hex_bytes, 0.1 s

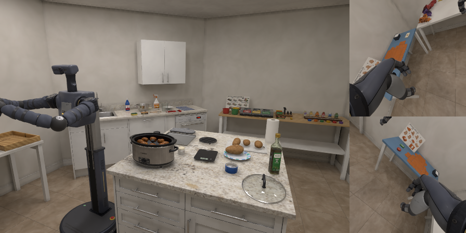R -1301 426 1368, 0 100 0, -24 0 -97, 22, tips 15 21 124, 15 73 126, 7 43 74, -10 40 66, -21 39 59. L -1088 400 1103, 0 100 0, 95 0 32, 40, tips 15 -19 124, 24 -74 125, 7 -74 125, -10 -40 66, -21 -39 59. Base. Camera 715, 0 22 97, 100 0 0

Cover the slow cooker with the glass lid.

800800800800800800C5880080080080080080080080080080080080080080080080080080080080080095D8008008008008008008008008008008008008008008008C2802848
